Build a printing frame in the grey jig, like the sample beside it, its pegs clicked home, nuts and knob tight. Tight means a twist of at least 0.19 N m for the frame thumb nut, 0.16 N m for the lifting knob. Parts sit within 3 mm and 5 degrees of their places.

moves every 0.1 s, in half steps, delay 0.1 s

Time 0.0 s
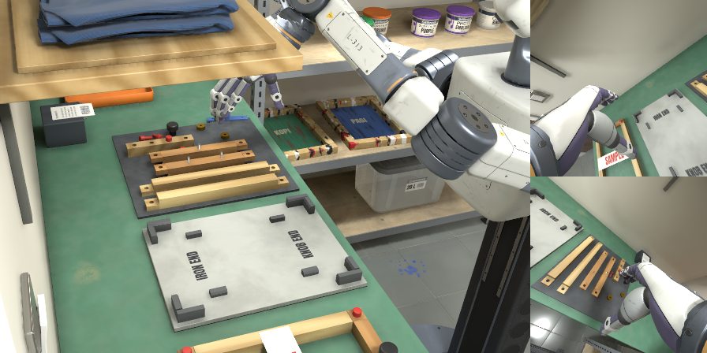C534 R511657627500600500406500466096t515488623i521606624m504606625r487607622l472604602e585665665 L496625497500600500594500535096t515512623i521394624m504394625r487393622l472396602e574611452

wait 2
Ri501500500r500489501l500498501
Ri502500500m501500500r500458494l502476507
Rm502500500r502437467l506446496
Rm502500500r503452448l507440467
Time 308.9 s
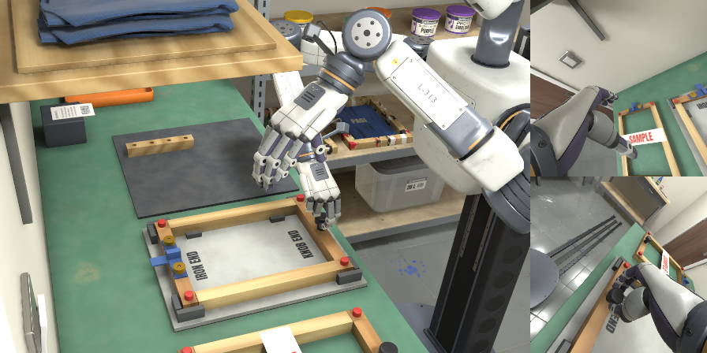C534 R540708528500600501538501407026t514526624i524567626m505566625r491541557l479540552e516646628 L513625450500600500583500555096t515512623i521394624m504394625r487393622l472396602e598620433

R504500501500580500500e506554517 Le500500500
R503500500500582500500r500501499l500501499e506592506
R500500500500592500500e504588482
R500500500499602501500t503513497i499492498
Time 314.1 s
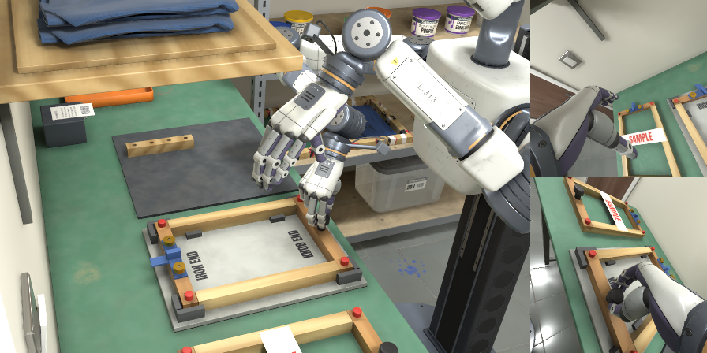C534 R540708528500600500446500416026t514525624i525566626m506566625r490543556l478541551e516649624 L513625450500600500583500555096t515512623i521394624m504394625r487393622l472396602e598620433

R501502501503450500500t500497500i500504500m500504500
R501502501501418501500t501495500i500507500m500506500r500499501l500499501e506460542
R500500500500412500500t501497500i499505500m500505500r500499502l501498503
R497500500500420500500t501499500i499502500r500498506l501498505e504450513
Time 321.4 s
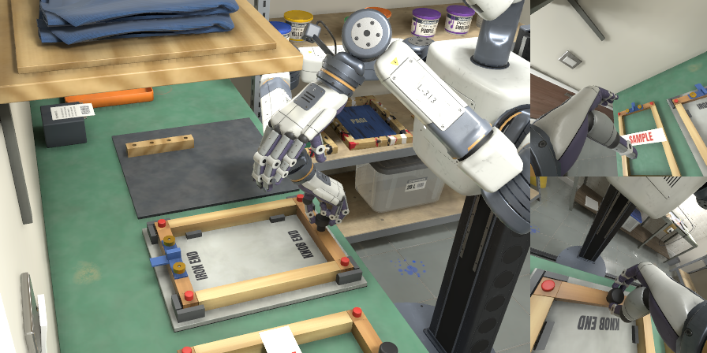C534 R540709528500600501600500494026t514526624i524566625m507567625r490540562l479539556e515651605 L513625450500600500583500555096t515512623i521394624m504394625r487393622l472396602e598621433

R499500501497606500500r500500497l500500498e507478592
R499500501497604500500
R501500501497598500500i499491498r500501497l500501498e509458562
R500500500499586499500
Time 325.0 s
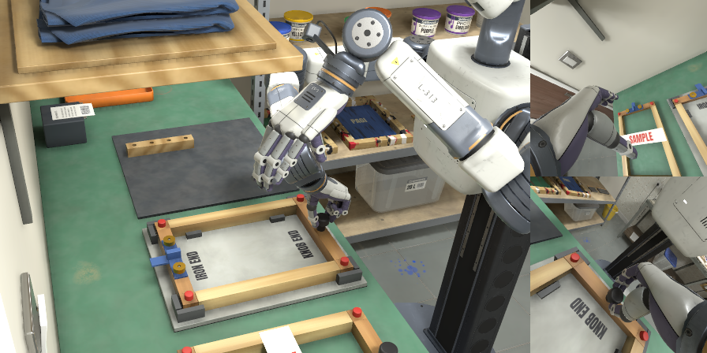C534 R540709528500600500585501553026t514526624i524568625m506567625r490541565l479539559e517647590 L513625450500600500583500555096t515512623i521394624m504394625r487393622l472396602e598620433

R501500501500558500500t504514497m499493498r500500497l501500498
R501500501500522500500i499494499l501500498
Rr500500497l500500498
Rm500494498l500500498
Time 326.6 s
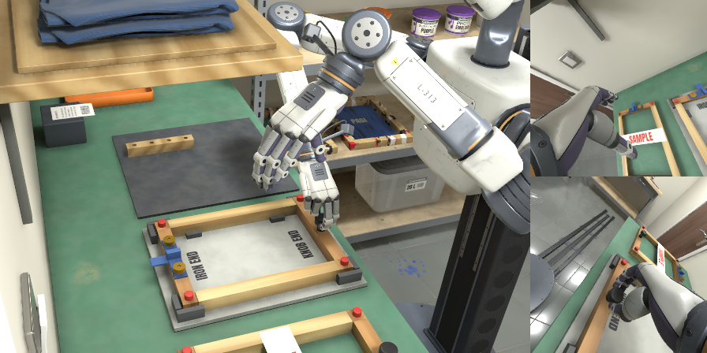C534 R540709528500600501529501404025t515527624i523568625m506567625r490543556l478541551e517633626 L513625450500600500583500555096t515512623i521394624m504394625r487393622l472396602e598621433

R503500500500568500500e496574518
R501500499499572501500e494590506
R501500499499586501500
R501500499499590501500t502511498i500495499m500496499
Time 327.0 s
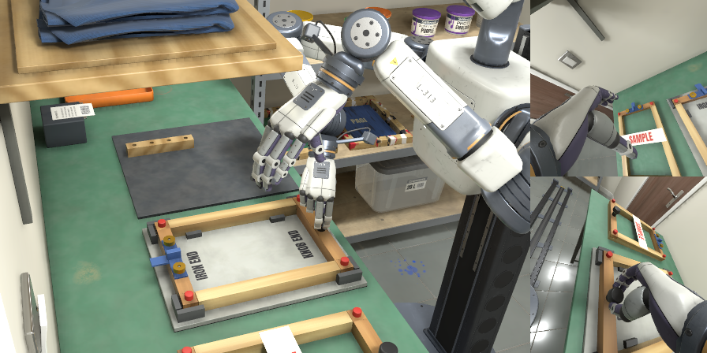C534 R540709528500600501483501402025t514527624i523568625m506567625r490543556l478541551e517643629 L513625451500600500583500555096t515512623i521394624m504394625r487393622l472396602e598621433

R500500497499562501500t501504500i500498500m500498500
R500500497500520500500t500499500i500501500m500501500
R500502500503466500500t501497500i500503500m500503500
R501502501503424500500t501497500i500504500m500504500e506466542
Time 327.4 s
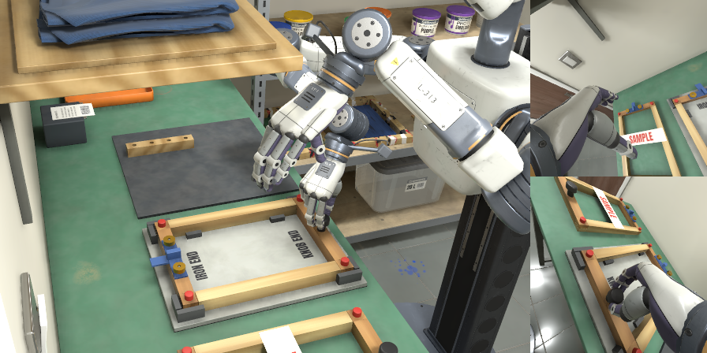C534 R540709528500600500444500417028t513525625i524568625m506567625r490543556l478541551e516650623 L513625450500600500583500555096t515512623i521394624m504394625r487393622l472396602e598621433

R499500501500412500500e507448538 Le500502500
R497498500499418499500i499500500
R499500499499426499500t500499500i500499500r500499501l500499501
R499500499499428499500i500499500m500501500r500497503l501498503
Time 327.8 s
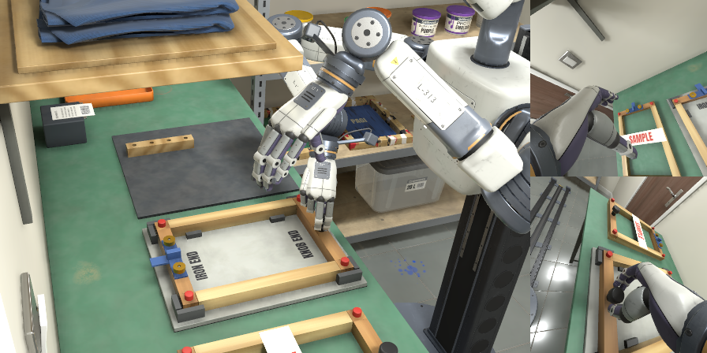C534 R540709528500600501495501400034t514522625i524572625m506571625r490543556l478541551e517642629 L513625451500600500583500555096t515512623i521394624m504394625r487393622l472396602e598621433

R499500499500430500500t501499500i500501500r500498506l501499505e497514489
R500498500500430500500l500499503e496546490
R501500501499420499500i500501500r500500503l500500502
R500500500499408499500r500500502l500500502
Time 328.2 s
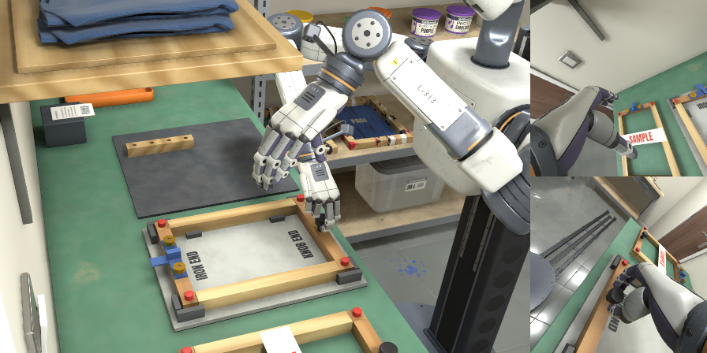C534 R540709528500600501542501409035t515522625i523572625m506572625r490540561l478539555e516644627 L513625450500600500583500555096t515512623i521394624m504394625r487393622l472396602e597621433

R500502500500400500500r500500502
R501500499500394500500r500500502l501500502e491520418
R501500499500392500500r500500502
R501498499500392500500r500500502l500500502
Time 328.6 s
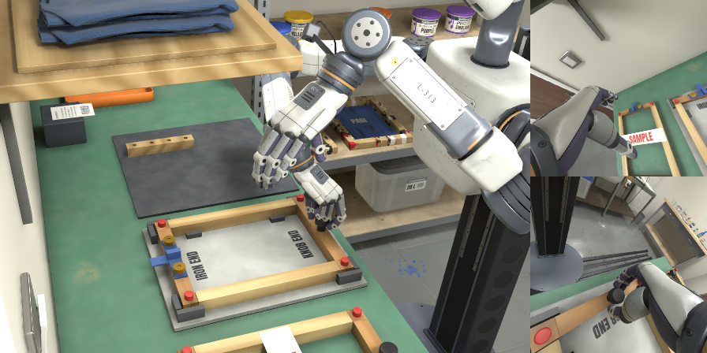C534 R540709528500600500590500456035t515521625i523572625m506572625r490540564l478539557e515652616 L513625450500600500583500555096t515512623i521394624m504394625r487393622l472396602e597621433

R500500500500392500500r500500502l500500502e505500401
R500502500501392501500t500502500m500499500
R500502500500392503500t500506500i500496500m500495500e512486411
R500502500500390503500e515480416
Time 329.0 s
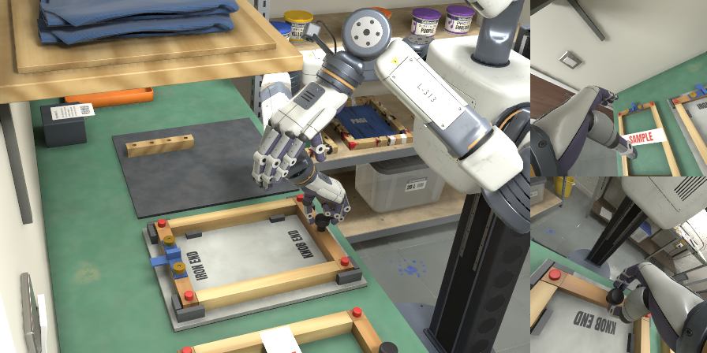C534 R540709528501600499595499530035t515522625i523572625m506572625r490540566l478539560e516652596 L513624450500600500583500555096t515512623i521394624m504394625r487393622l472396602e598620433

R497500500501418501500t500501500i500496500m500495500e512468442
R500500500501460501500i500496500e507468470
R499500501500516503500i500495500m500500499
R499502501500566503500t500507499i500499500m500498499r500500499l500500499e489498542
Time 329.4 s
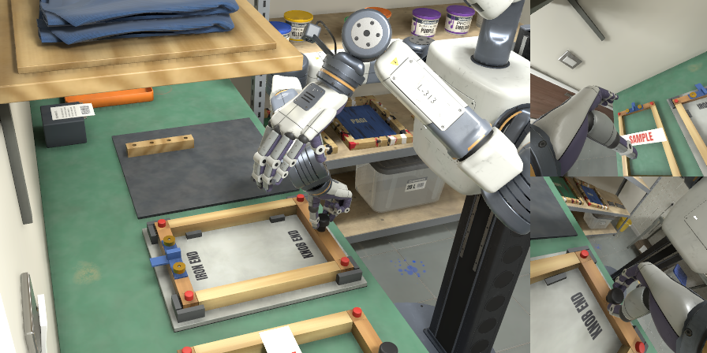C534 R540709528501600500565500576029t516524625i524568625m506567626r490540566l479539560e518648584 L514625450500600500583500555096t515512623i521394624m504394625r487393622l472396602e598621433

R497502500500598500500t500513497i499498499m500496498r500500497l500500498
R497500500500608500500t502513497i499498499m500495499l501500497
R499500501500608500500t503513497i499495498m500494498r500500497
R501500501500610500500t503513497m500492498r500500497l501501497
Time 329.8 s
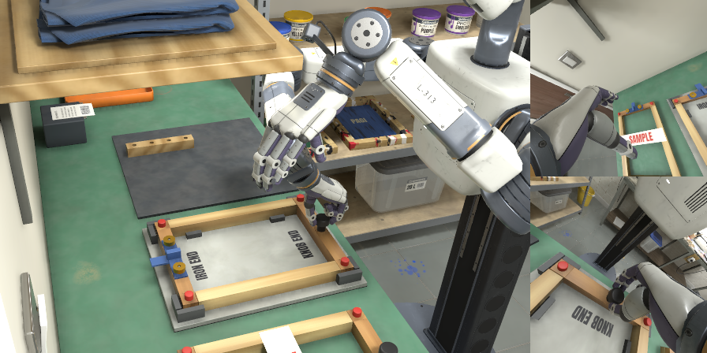C534 R540709528500600500596500529026t514526624i524568625m506567625r490540564l479539558e516649596 L513625450500600500583500555096t515512623i521394624m504394625r487393622l472396602e597621433

R501500501500608500500t503514496i499493498m500491497r500500497e499500600
R499500501497608500500r500500497l500500498e503482596
R499500501497606500500r500500497l500500498
R501500501499604501500m500493498l500500498
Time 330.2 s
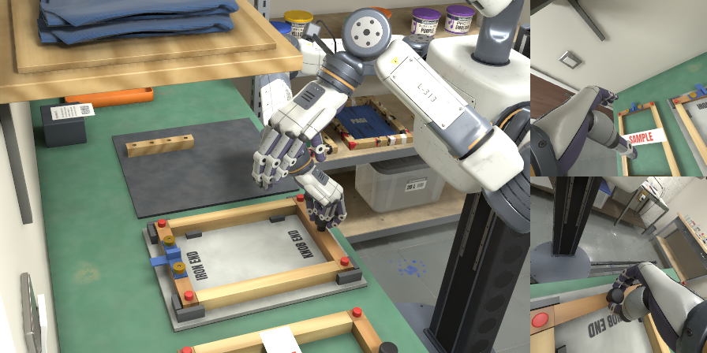C534 R540709528500600501589501455026t515526624i524567625m506567625r490540560l479540555e515648615 L513624450500600500583500556096t515512623i521394624m504394625r487393622l472396602e598620433

R500500500500596500500
R500500500499582501500r500501498l500501498e509446534
R500500500499570501500
R501500501500568500500e504482516
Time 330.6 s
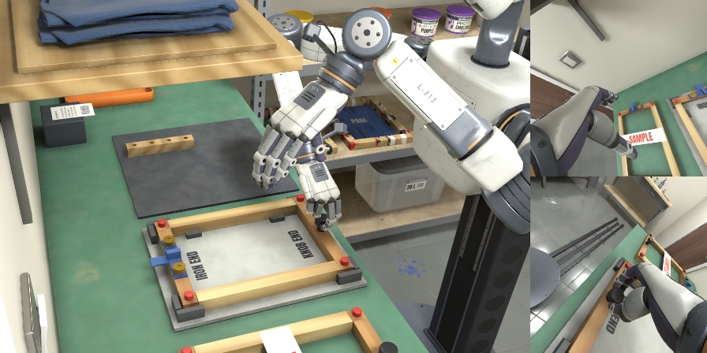C534 R540709528500600501542501409026t516526624i524567625m506567625r490540558l479540552e516640627 L513625451500600500583500555096t515512623i521394624m504394625r487393622l472396602e598621433

R503500500499570499500r499501499l500501499e502538521
R503500500500574500500e500580514 Le500500500
R500500500500580500500e500590494
R499500499500590500500r500502500
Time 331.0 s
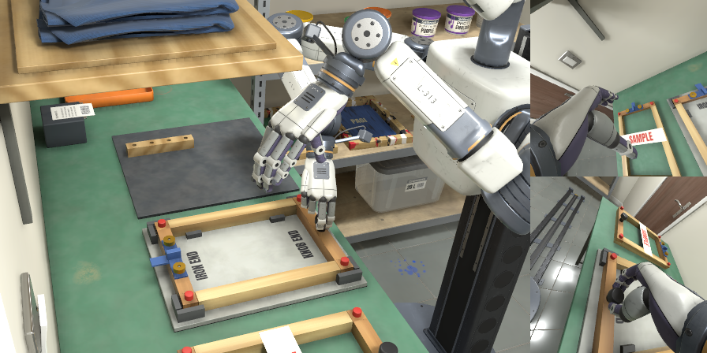C534 R540709528500600500494500400026t515526624i524567625m506567625r490541556l478542551e517645630 L513625450500600500583500555096t515512623i521394624m504394625r487393622l472396602e598621433

R500500500500588500500t502509498i499496499m500495498r500501500
R500500500500556500500t500502500i500499500m500499500r500499500
R500500500500508500500t500499500i500502500m500502500r500499500
R500502500501454501500t500497500i500504500m500504500
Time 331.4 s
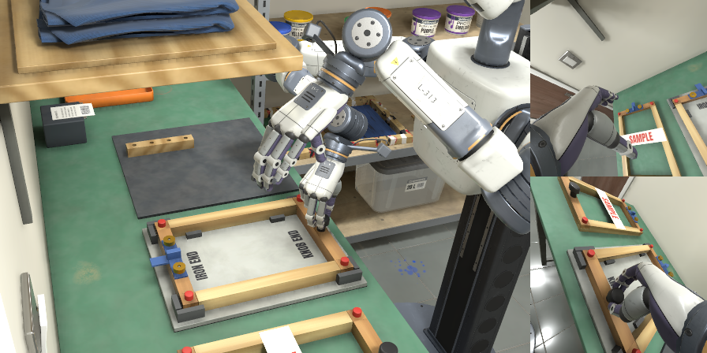C534 R540709528500600500444500417027t515525624i524567625m506567625r490542556l478542551e516655624 L514625450500600500583500555096t515512623i521394624m504394625r487393622l472396602e598621433

R501502501501418501500t500497500e506458542
R500500500500412500500
R497498500500416500500m500502500r500500501l500500501
R499498499499432499500r500499504l500498504e499468504
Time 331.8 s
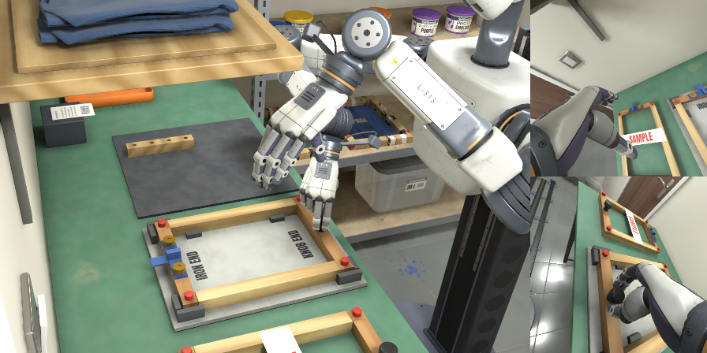C534 R541709528499600501485500401034t515522624i524571625m506571625r490541556l478542551e517649630 L513625451500600500583500555096t515512623i521394624m504394625r487393622l472396602e597621433

R499498499499462499500i500501500r500499503l501497504
Rr500499506l500499504
Rl500500503
Rr500499503l500500503
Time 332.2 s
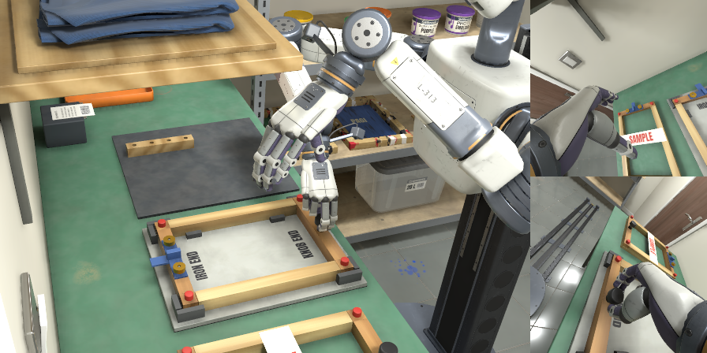C534 R540709528500600500516500401036t515522624i524572625m506572625r490540561l478539555e517645630 L513625450500600500583500555096t515512623i521394624m504394625r487393622l472396602e598620433

R500500500500498500500r500500502
R500500500500476500500r500500502l501500502
R500500500500448500500
R499500499500428500500r500500501e496534479
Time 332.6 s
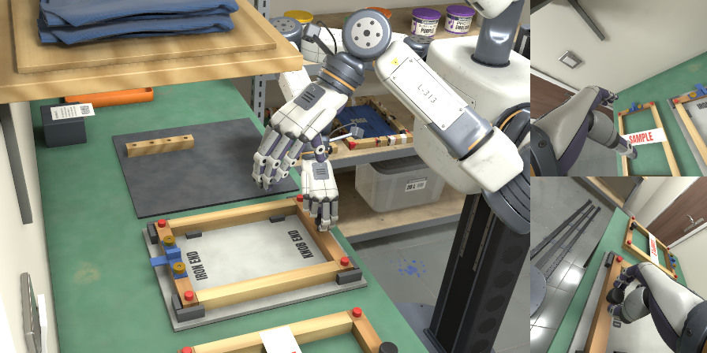C534 R540709528500600500522500402036t515521624i524572625m506572625r490540565l478539558e517645630 L513625450500600500583500555096t515512623i521394624m504394625r487393622l472396602e598620433

R499500499500414500500l500500501
R500502500500406500500
R500500500500398500500
R501500499500394500500e491514412
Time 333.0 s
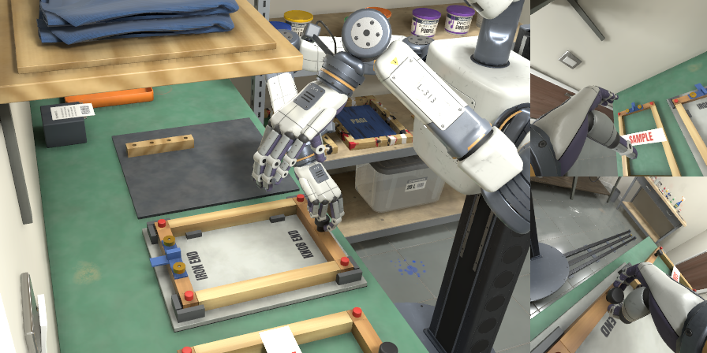C534 R540709528500600500571500429036t515521624i524572625m506572625r490540566l478539559e516652623 L513625451500600500583500555096t515512623i521394624m504394625r487393622l472396602e598621433

R501500499500392500500
R500500500500390500500
R500500500500390500500e505496401
R500500500501392501500t500504500i500498500m500496500
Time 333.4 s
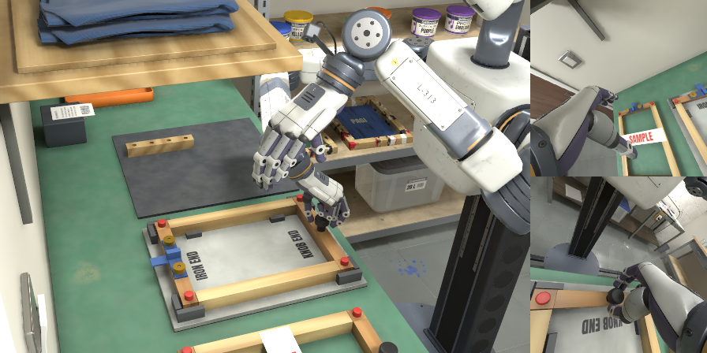C534 R540709528500600499600500497036t515521624i524572625m506572625r490540566l478539560e515655605 L513625450500600500583500555096t515512623i521394624m504394625r487393622l472396602e597621433

R499500499500392503500t500505500i500496500m500495500e512478411
R500502500500394503500t500505500m500495500e515464416
R500500500501428501500t499500500i500496501m500495500e511464446
Rt500499500i500496501m500499500
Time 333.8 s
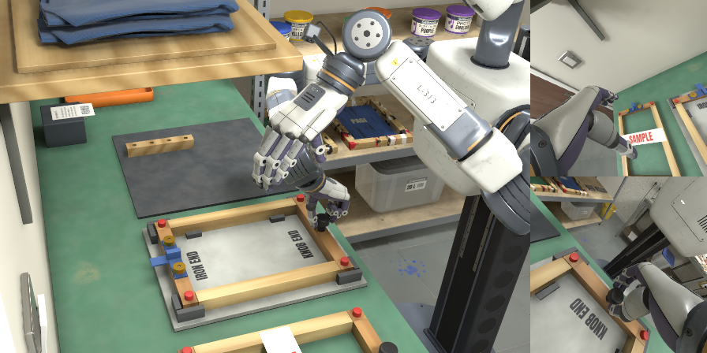C534 R540709528501600499575500566029t515524625i524569625m506568626r490540566l478539560e517651588 L513625450500600500583500555096t515512623i521394624m504394625r487393622l472396602e597621433

R499502501500528503500t500503500i500499500m500499500
R496502501500574503500t500510498i500499499m500498499l501500499e487506550
R496502501500602500500t501515496i499496498m500494497r500500497l501500497
R499500501500608500500t503516496i499494498m500492497
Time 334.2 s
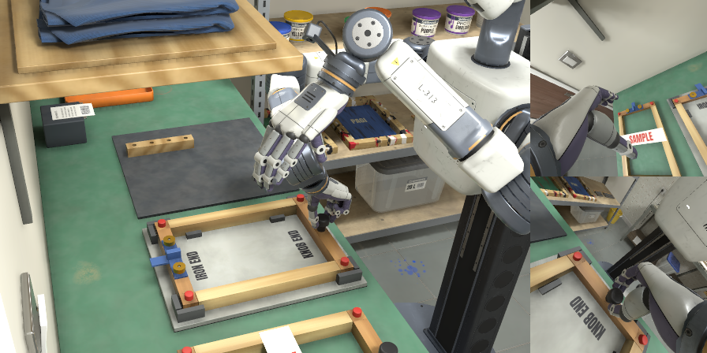C534 R540709528500600500581500559027t514525625i524568626m506567626r490540566l479539559e517650589 L514625450500600500583500555096t515512623i521394624m504394625r487393622l472396602e598621433

R500500503500608500500i499493498r500500497l501500497
R501500501500608500500m500491497r500500497l500500498
R500500500500610500500l500500498e499494600
R499500501500610500500t504515496r500500497l500500498
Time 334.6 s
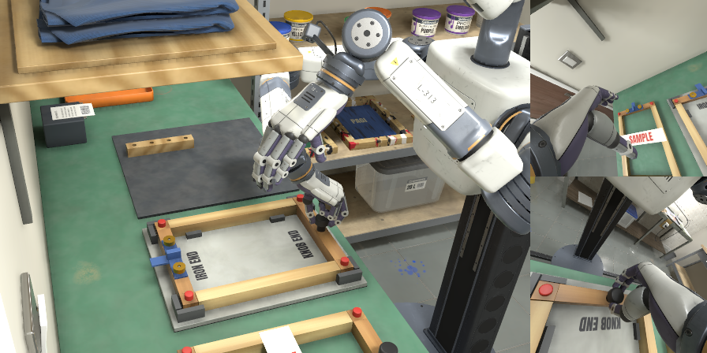C534 R540709528500600500599500488025t514526624i524567625m506566625r490540562l479540556e515652607 L513625450500600500583500555096t515512623i521394624m504394625r487393622l472396602e598621433

R500500503499606501500
R501500501499604501500r500501497l500501498e509464574
R501500501497594500500
R501500501497582500500
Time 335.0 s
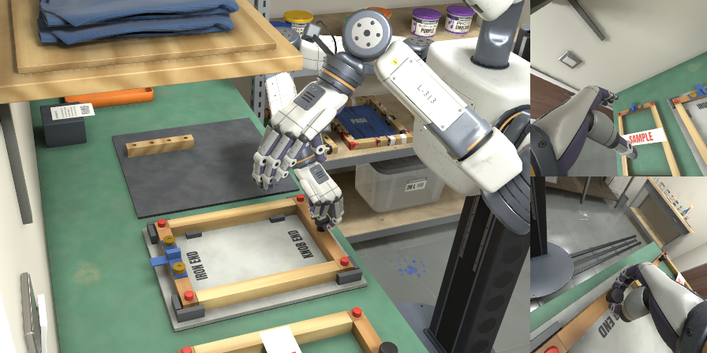C534 R540709528499600501565501424025t515526624i524567625m506566625r490540559l479540553e516648624 L513625450500600500583500555096t515512623i521394624m504394625r487393622l472396602e597621433

R501500501500574500500r500501499l500501498e506478523
R503500500500574500500e504524518 Le501498499
R503500500500578500500e506572514
R503500500499584501500r499501499e507604504
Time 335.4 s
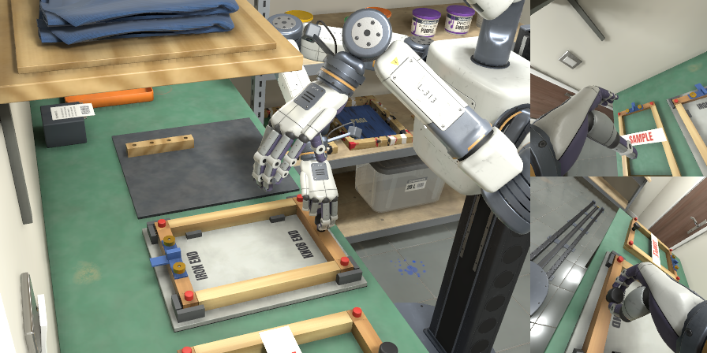C534 R540709528500600501515501401025t515526624i524567625m506566625r490541557l478541551e517644630 L513625450500600500583500555096t515512623i521394624m504394625r487393622l472396602e598621433

R501500499499596501500e504598479
R501500499499598501500t503511498i499495499m500494498
R501500499499566501500t501504500i500498500m500498500r501500500
R501500499499520501500t500499500i500501500m500501500
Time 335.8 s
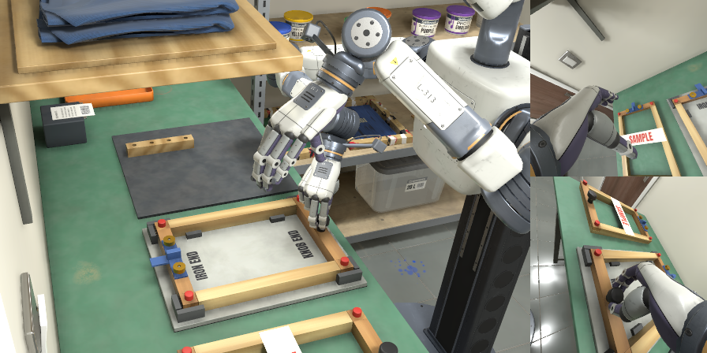C534 R540709528501600501453501412026t515526624i524567625m506566625r490542556l478541551e518662627 L513625451500600500583500555096t515512623i521394624m504394625r487393622l472396602e598621433

R501500499501462501500t500498500i500504500m500503500
R501502501501420501500t501497500i500505500m500504500
R500500500500404500500e502450544
R500498500499408499500i500501500m500502500
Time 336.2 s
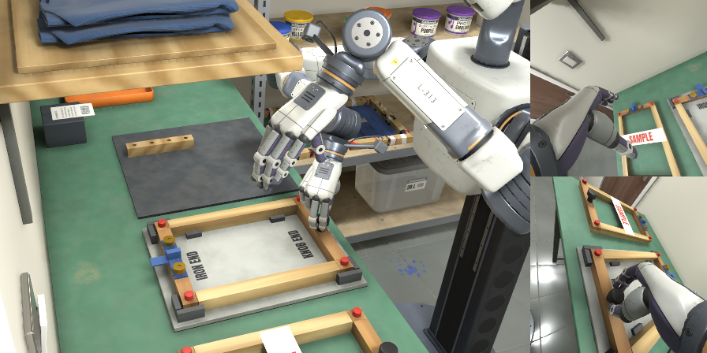C534 R540710528500600501468501405032t515523625i524571625m506569625r491542556l478542551e518661629 L513625450500600500583500555096t515512623i521394624m504394625r487393622l472396602e598621433

R499496499497414500500i500499500
R499498499497416500500m500501500r499499502l501498502
R499500499499416499500i499500500m500501500r499499506l500498505
R499500499500410500500i500501500l500499504
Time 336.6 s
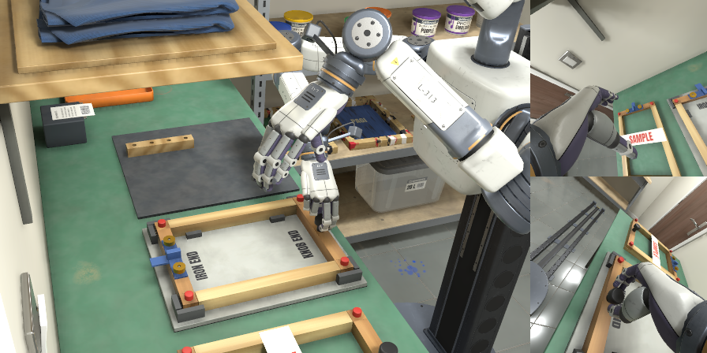C534 R540709528499600500529501404035t515522625i524571625m506571626r491541557l478541551e518654631 L514625450500600500583500555096t515512623i521394624m504394625r487393622l472396602e598621433

R500500500500400500500i500501500l500499503
R501500499500394500500r500500502l500500502
R501500499501392499500r500500502e491512410
R501500499500392500500r500500502l501500502
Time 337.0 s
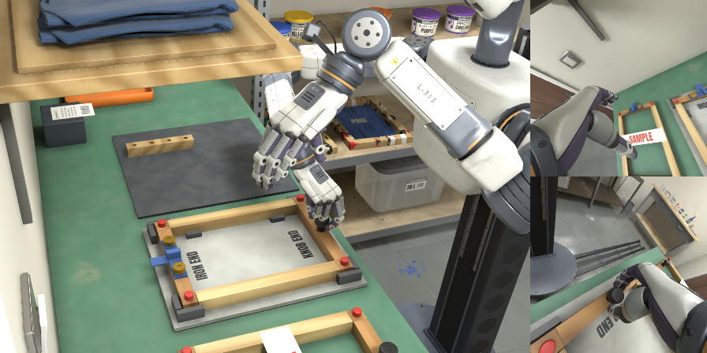C534 R540709528499600500582500443035t515522625i524572625m506572626r490540562l478539556e516658620 L513625450500600500583500555096t515512623i521394624m504394625r487393622l472396602e598621433

R500500500500390500500r500500502l501500502e498490402
R501500501500390500500r500500502e502480401
R500500500501392501500t500505500i500497500m500496500r500500502l500500502
R500500500501392501500t500506500i500495500m500494500e511468409
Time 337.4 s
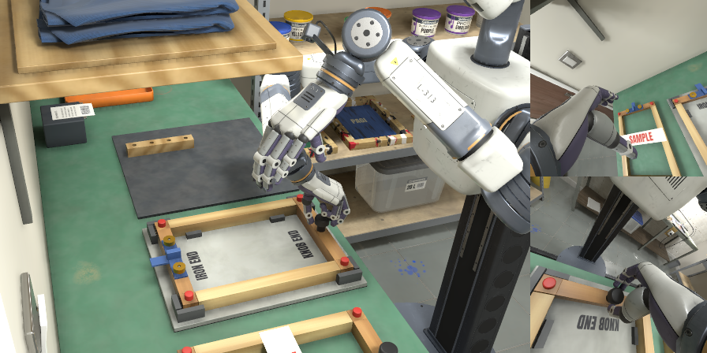C534 R540709528501600499599500516035t515522625i524572625m506572626r490540565l479539558e516657601 L513625450500600500583500555096t515512623i521394624m504394625r487393622l472396602e598621433

R500502500501394501500t500506500e514450415
R500500500501424501500t500500499i500495500m500494499e511450441
Rt499503499i500499500m500499499
Rt500509498i499497499m500497499r500500499l500500499
